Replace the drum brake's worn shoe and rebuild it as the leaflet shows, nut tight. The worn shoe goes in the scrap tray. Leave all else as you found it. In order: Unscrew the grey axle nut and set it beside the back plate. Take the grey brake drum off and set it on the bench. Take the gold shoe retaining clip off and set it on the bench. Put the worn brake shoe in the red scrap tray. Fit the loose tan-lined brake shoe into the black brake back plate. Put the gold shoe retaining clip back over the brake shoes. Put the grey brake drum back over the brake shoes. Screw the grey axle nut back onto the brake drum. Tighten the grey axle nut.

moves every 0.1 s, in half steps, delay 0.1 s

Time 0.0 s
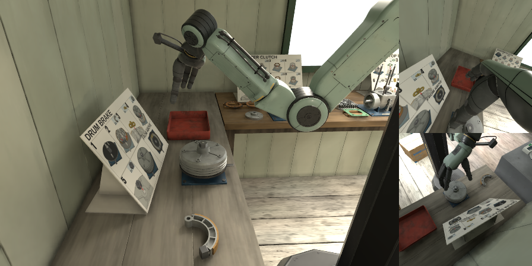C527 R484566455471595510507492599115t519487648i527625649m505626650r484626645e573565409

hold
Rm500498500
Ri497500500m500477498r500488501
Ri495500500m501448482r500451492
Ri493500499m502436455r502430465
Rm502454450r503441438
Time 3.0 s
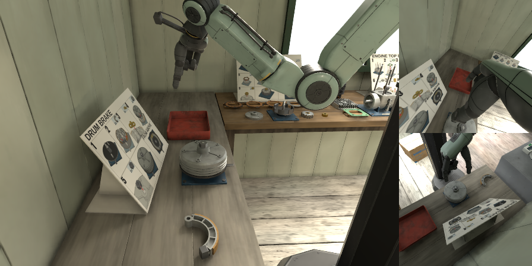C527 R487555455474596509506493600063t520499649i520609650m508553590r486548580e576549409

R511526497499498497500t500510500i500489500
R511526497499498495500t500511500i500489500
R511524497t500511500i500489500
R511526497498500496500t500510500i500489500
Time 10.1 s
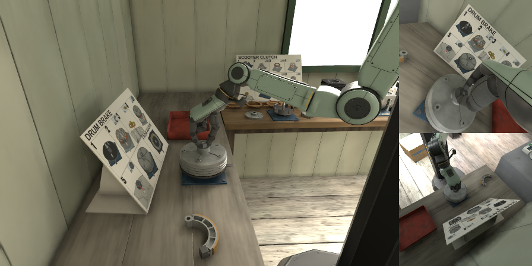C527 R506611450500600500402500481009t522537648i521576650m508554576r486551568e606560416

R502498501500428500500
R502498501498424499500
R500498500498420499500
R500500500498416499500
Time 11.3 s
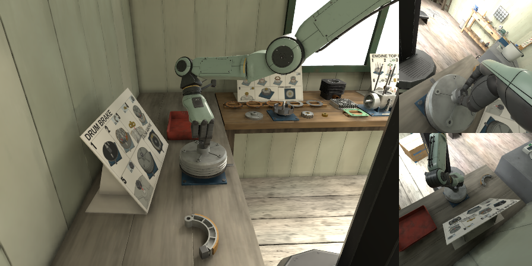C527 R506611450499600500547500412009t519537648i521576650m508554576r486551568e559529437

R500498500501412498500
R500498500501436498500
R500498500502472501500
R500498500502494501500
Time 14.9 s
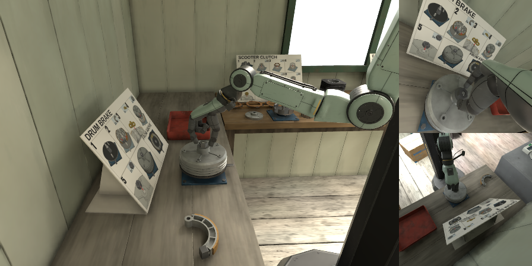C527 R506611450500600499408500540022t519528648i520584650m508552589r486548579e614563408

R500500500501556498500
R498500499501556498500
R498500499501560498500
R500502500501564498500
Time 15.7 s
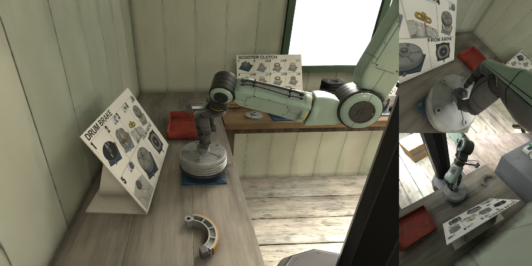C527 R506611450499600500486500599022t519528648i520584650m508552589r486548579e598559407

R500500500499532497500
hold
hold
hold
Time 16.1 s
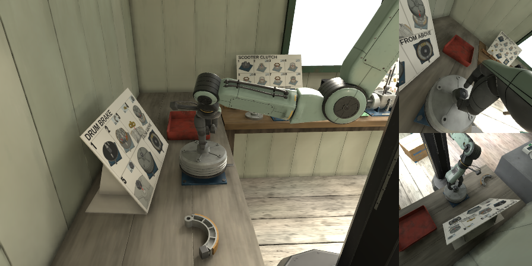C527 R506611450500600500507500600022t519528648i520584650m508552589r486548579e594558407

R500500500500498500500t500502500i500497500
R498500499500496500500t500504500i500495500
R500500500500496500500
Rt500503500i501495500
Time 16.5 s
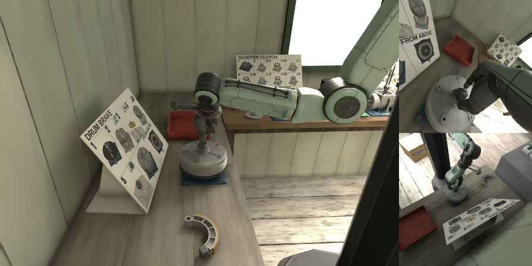C527 R506611450500600500505500600017t520530648i520581650m508552589r486548579e594558407

R500500500500498500500t500503500i501495500
R500500500500492500500i501495500
R500500500500466500500t500503500i500495500
R501500498500438500500t500499500i500498499
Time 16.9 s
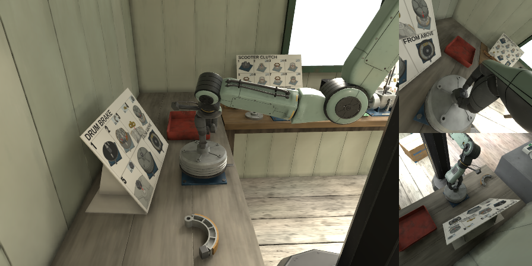C527 R506611450500600500502500600013t520533648i521577650m508552589r486548579e595558407

R501500498500428500500t500508498i501490497m500500498r500500499
R503500499500432500500t501518495i503481493m500499496r500500496
R501500498499436502500t502524493i505475491
R501498498499438502500i504475491m500500496r500500496
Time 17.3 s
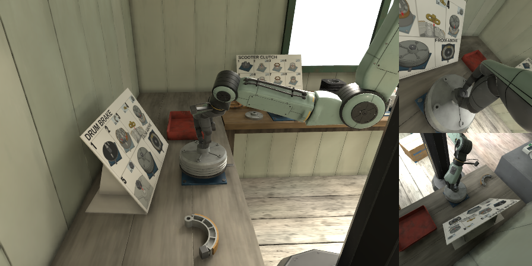C527 R506611450501600500455500589011t520534648i521576650m508552588r486548578e607561407

R501498498499440502500i504475491m500500496r500500497
R501498498501442503500m500500496r500500497
R501498498499444502500m500500496r500501497
R501498498499444502500m500500496r500501497
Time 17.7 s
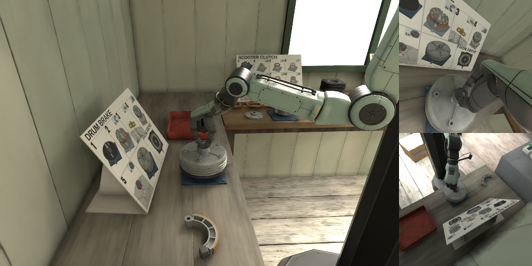C527 R506611450501600500417500556010t519536648i521576650m508552582r486548573e614563407

R501498498499444502500
R501498498500444500500t504522493m500501497r500501497
R500498500500442500500
R502498501498440499500
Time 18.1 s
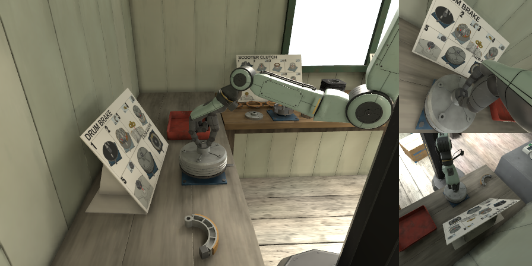C527 R506611450500600501401500517010t518535648i522576650m508553578r486550569e612562411

R503498499498440499500m500501498r500502499
R503498499498438499500
R503498499498432499500
R502498501498426499500
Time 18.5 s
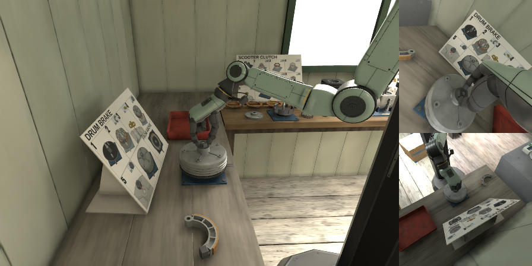C527 R506611450500600501405500470010t519536648i522576650m508554576r486552568e604560418

R502498501498422499500
R502500501498418499500
R502500501498414499500
R502498501499414497500
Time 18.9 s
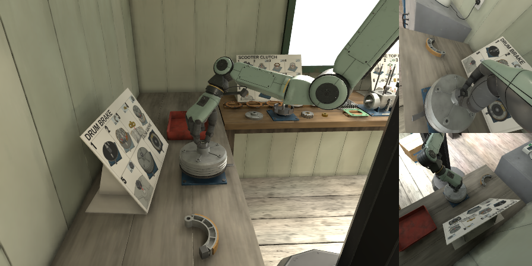C527 R506611450499600500439500421010t519536648i522576650m508554575r486552568e589552429

R502498501501414498500
R502498501501412498500
R502498501501412498500t505522493
R502498501502412497500
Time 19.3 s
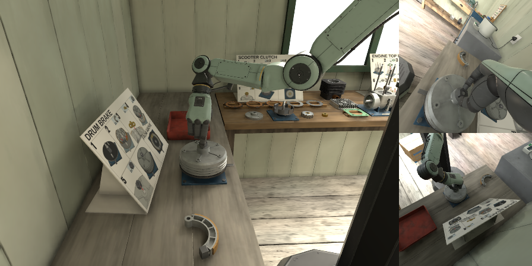C527 R506611450499600500501500400010t519536648i522576650m508554575r486552568e571540436

R502498501502412497500
R501498503501412498500
R501498503501412498500
R502498501501414498500
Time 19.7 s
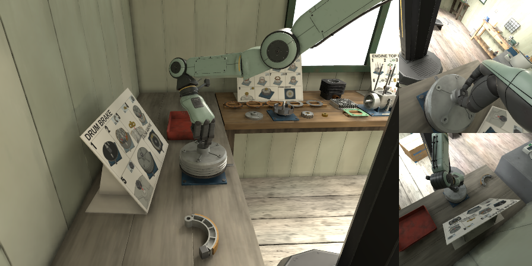C527 R506611450499600499563500422010t519536648i521576650m508554575r486552568e555525435

R501498503503440499500
R501498503503476499500
hold
hold
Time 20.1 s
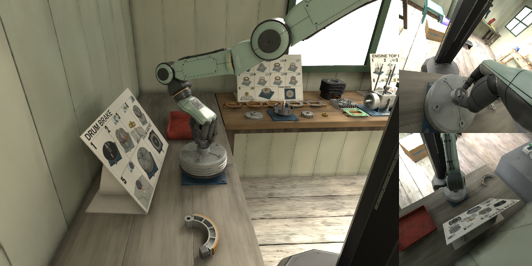C527 R506611450499600499586500449011t519535648i521576650m508554575r486552568e552523432

R501498503501500498500t503515496i502484495
Rt501503499i500496499
Rt500499500i500501500
R499500502502502501500
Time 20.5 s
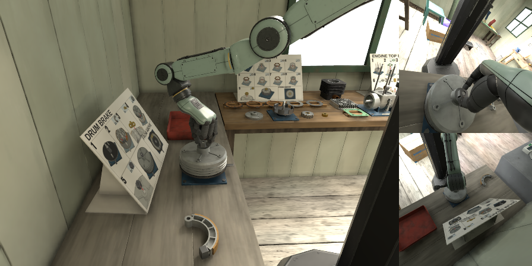C527 R506611450500600500587499450012t519534648i521577650m508554575r486552568e551522432

R500500500t501500500
R500500500500508500500t500499500i500500499
R500500500500538500500t501496500i500503500
R499500502500572500500t500494500i499506500m500499505r500498504
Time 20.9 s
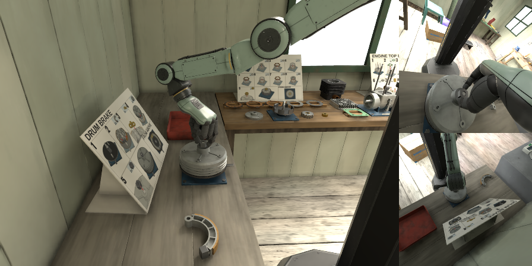C527 R506611450500600500583500444014t519533648i521578650m508554575r486552568e553523434

R502500501499586502500t501496500i499506500m500498508r500499506
R502500501499586502500i499503500m500498509r500499506
R503500499499586502500m499500507r500499506
R501500498499586502500m500500503r500498505
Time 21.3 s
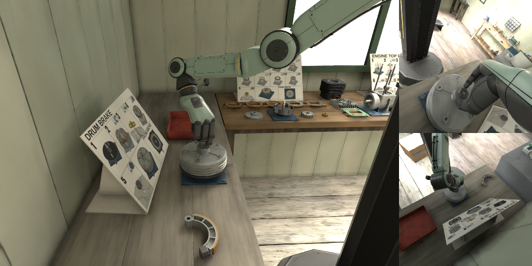C527 R506611451500600501534501406021t520528648i520584650m508552584r486550574e566535437

R502502497497586501500m500500503r500498505
R501502498497588501500m500500503
R501500498499590502500
R501500498499588502500
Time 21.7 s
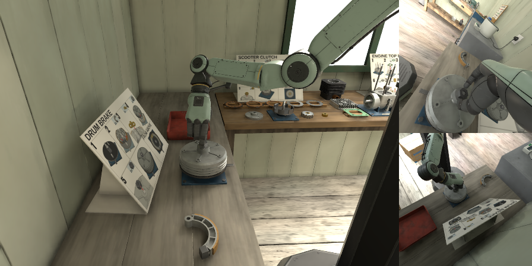C527 R506611450501600500469501405021t520528648i520584650m508552588r486548580e584549432

R501500498499588502500m500501501
R501500498501586503500
R501500498502580501500
R501500498502578501500
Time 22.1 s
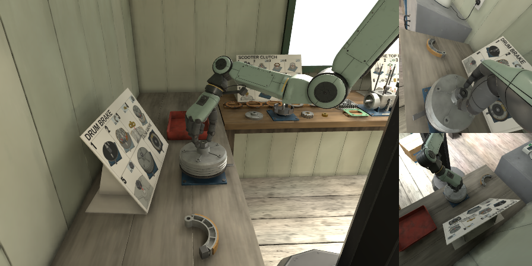C527 R506611450501600500418501443021t520528648i520584650m508552589r486548580e600558421

R501500498501574503500
R501500498501566503500
R499500497502562501500
R499500497502560501500
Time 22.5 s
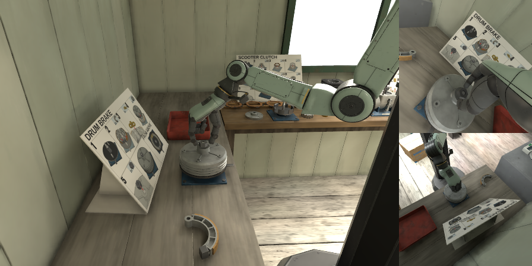C527 R506611450501600500400501493021t520528648i520584650m508553589r486548580e610562413

R501500498502558501500
R500500500502556501500
R498500499502556501500
R499500497500556500500
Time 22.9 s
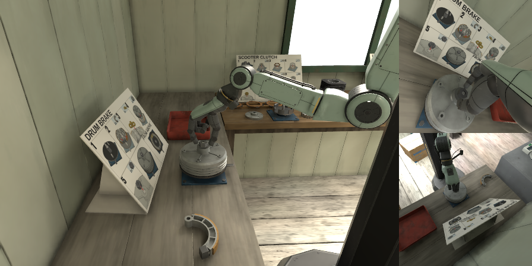C527 R506611450500600500405500531021t520528648i520584650m508553589r486548580e613563409

R501500498500556500500
R500500500502556501500
R498500499503556499500
R499500497501560498500
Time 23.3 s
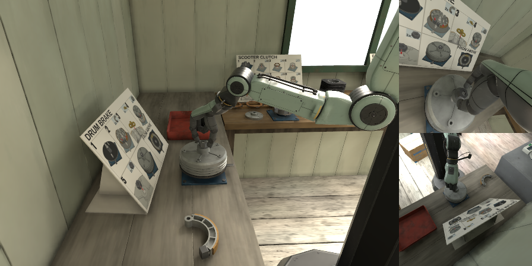C527 R506611450500600500430500572021t520528648i520584650m508553589r486548580e612562407

R501500498500564500500
R500500500500564500500
R498502499499568497500
R498500499499576497500
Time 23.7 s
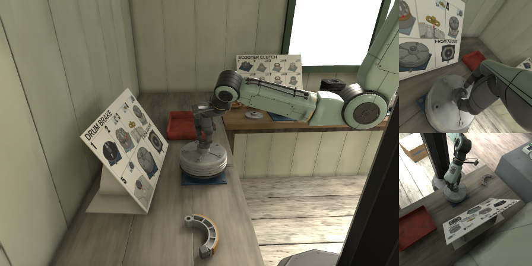C527 R506611450499600500472500596021t520528648i520584650m508553589r486548580e602560407

R498498499501572498500
R500500500501542498500
R500500500
hold
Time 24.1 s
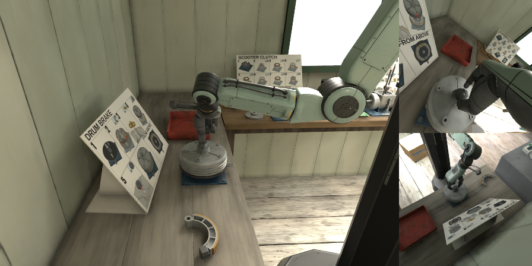C527 R506611450499600501513500599021t520528648i520584650m508553589r486548580e592557407

R501498498499500497500
hold
hold
hold
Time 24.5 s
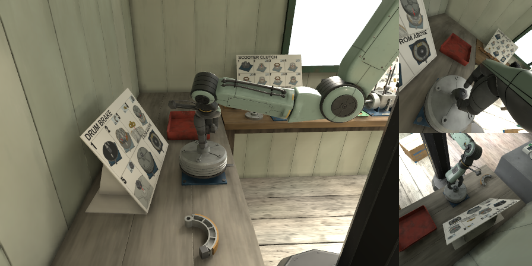C527 R506611450500600500513500599021t520528648i520584650m508553589r486548580e592557407

Rt500499501
R502500501t499502501i500496500
R500500500500498500500t500504500i501495500
Rt500506500i501495500
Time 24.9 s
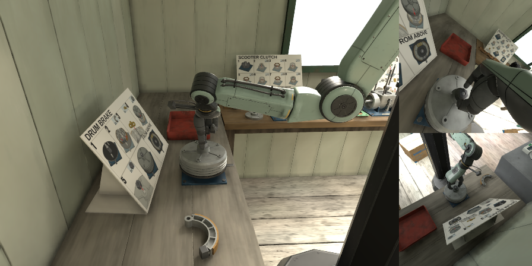C527 R506611450500600500512500599020t519529649i520583650m508553589r486548580e592557407

R500500500t500506500i500495500
Ri500495500
R500500500499494502500t500505500i500495500
R500500500500466500500t500504499i500496499
